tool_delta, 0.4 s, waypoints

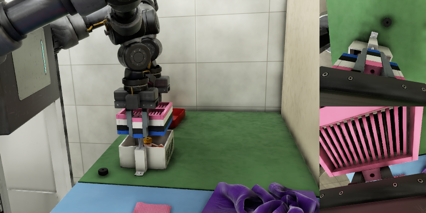R -72 300 837, 0 100 0, 98 0 -21, 28. L -36 301 1013, 0 100 0, 98 0 -20, 28. Base. Camera 419, -1 27 96, 100 5 0

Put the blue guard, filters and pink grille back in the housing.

R501500515500500500472 L499500516500500501472 B500500500
